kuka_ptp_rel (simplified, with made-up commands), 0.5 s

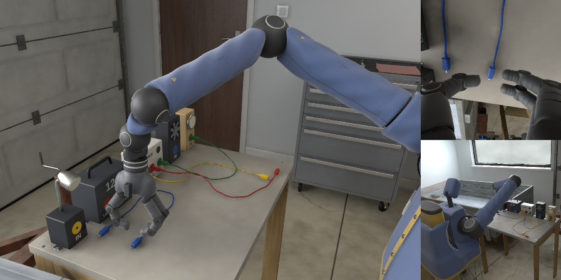R joints 117 4 -115 88 -60 29 -14, 776 181 45, -2 13 -99, -98 -20 0, 38, tips 0 -31 158, 15 30 160, -15 30 160. Torso joints 473. Base. Camera 254 779 667, 41 -81 -42, -89 -46 2

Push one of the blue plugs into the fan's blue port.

PTP_REL {A1 -2.79, A2 0.42, A3 0.26, A4 1.07, A5 0.21, A6 -3.99, A7 5.59}
GRIP(22.6)
SET_thumb({thumb_x 0.0, thumb_y 3.8, thumb_z 0.0})
SET_index({index_x 0.0, index_y -7.4, index_z 0.0})
SET_middle({middle_x 0.0, middle_y -7.4, middle_z -0.1})
